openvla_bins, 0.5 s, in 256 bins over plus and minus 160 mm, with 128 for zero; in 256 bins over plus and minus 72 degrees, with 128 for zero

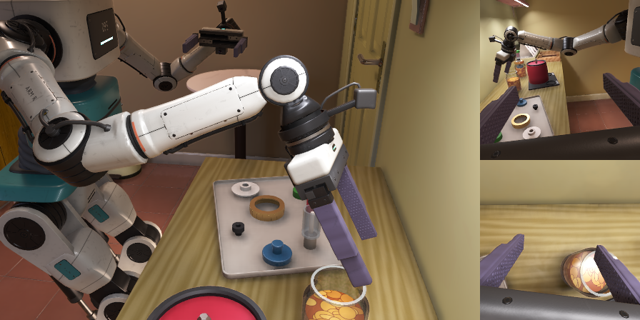R 171 126 529, 45 88 14, -37 32 -87, 107. L -79 -297 1026, -17 49 -85, -98 -12 13, 128. Camera 481, -1 -90 -44

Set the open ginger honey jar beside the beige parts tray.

112 118 103 142 142 139 211 128 128 128 128 128 128 255
